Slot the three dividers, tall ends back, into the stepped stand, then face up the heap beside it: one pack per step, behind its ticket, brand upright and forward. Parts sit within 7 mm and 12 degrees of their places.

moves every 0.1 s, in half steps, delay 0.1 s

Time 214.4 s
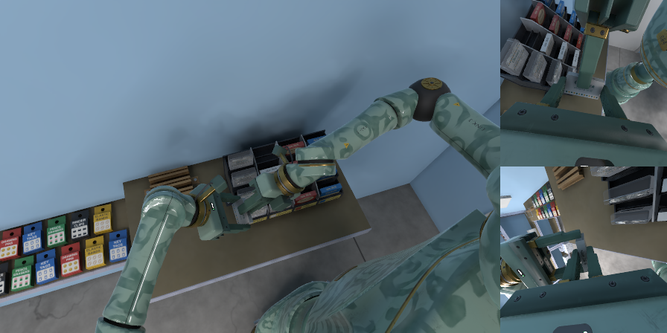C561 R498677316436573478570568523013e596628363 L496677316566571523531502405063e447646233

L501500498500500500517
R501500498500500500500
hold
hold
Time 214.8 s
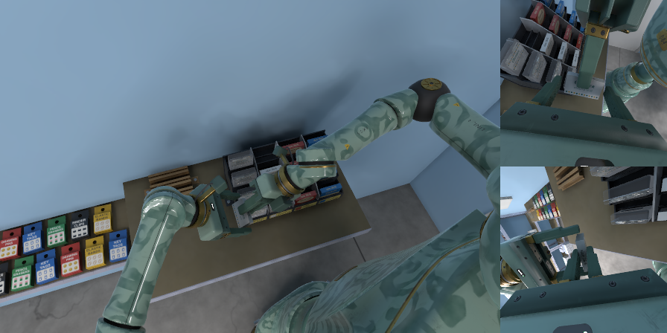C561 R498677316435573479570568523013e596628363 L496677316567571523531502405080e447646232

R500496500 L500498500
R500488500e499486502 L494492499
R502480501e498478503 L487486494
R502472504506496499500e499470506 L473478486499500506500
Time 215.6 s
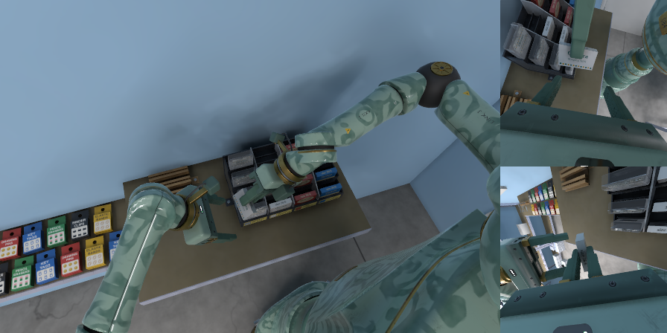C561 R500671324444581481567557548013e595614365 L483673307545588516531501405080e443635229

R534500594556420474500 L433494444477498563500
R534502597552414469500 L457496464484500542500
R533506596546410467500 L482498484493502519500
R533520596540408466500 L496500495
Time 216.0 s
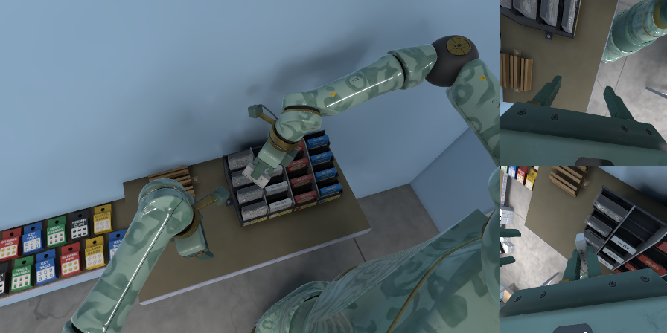C561 R507671344472595489529519594013e591599363 L474672299515599506531501405080e441628229

R534534594532408463500 L499500497499500502500
R530540580523420467500
R522538559513440475500
R514528535507464485500
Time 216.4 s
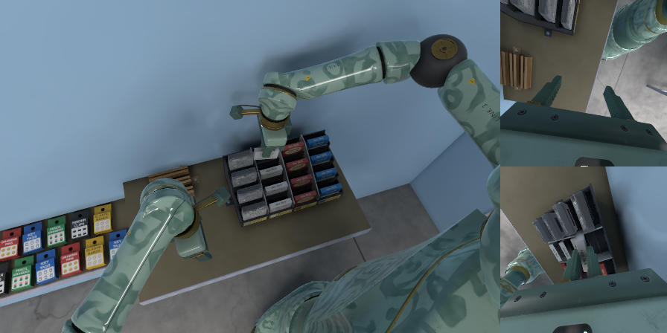C561 R513678361498600497475503597014e582599359 L473672299514599505531500405080e441627229

R508518514504484493506
R502506504
hold
hold
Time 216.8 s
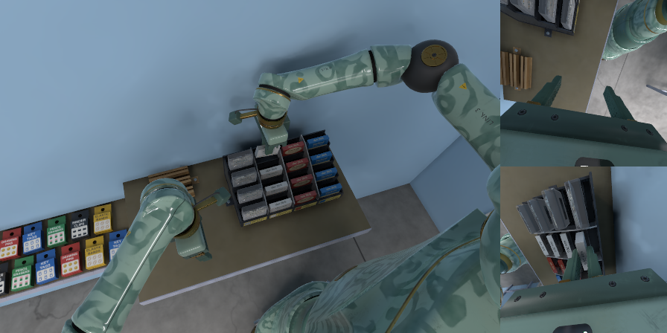C561 R513680363501600498468502595013e581600358 L473672299514599505531500405080e441627229

hold
hold
R503500499504500490500
R504500500509500482500
R504498500508500479500
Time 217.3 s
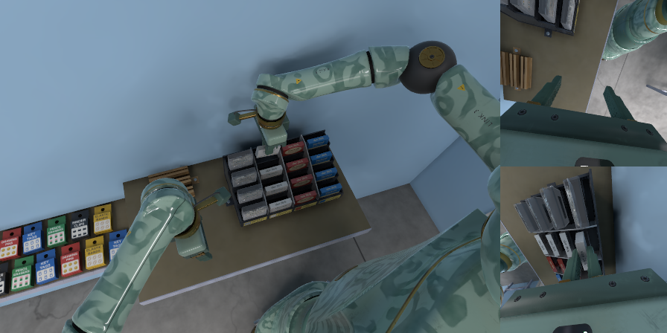C561 R514681363507600501468501595013e577599356 L474672299514599505531500405080e441627229

R504498500508502479500
hold
hold
hold
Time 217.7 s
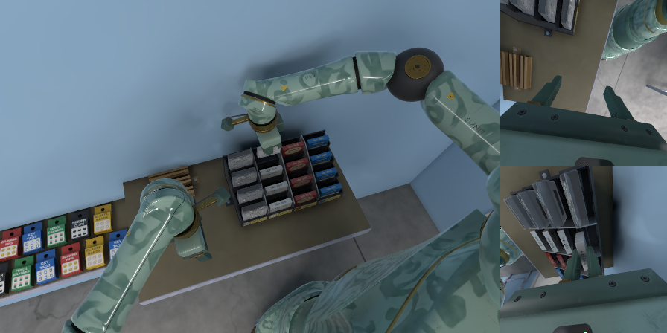C561 R514680364516599505469501595013e572599353 L473672299514599505531500405080e441627229

hold
R500510500
R499522502
R502534501
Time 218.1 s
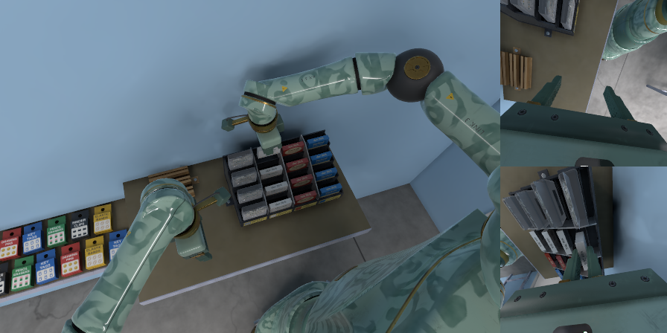C561 R514683364516599504469501595013e572601353 L473672299514599505531500405080e441627229

R502540501
R500536500
R500526500
R501514498
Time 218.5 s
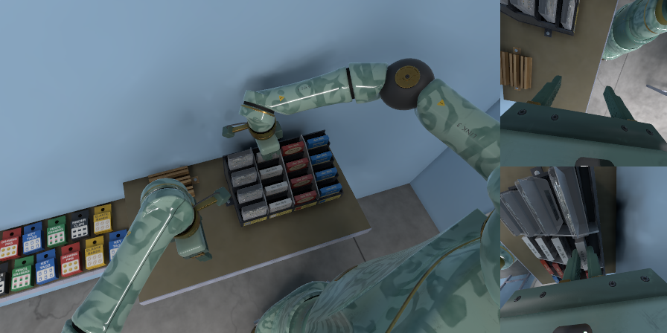C561 R514689364516599505469501595013e571605352 L473672299514599505531500405080e441627229

hold
hold
R501510498500500500510
hold
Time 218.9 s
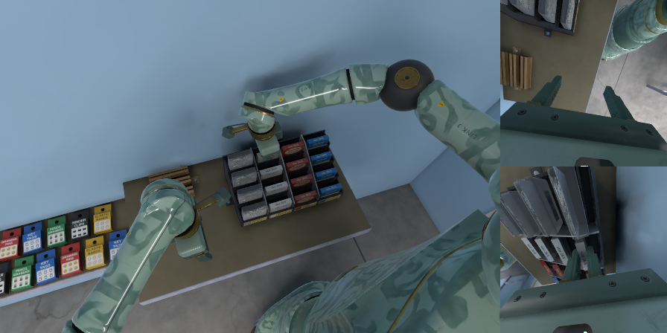C561 R514689364516599505469500595015e571605352 L474672299514599505531500405080e441627229

R501510498
hold
R501496498
R501486498
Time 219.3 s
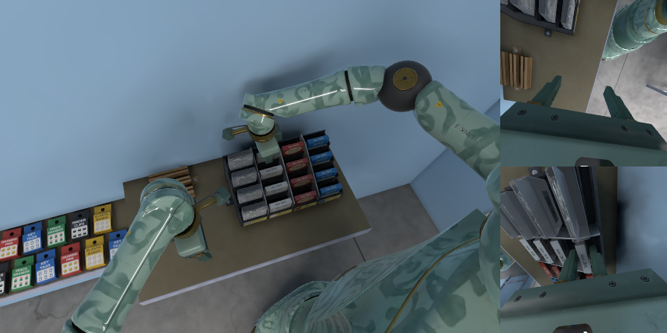C561 R514691364516599505469500595023e571606352 L473672299514599505531500405080e441627229

R502476501
R504462500
R514452500500500500540
R547448501498500503540
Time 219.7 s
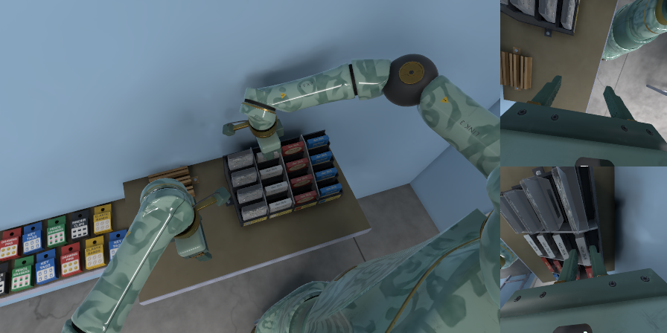C561 R515684364516599505469500595041e573601353 L473672299514599505531500405080e441627229

R583450502497500508529
R616448506496500510500
R633446505495500511500
R641444505495500511500
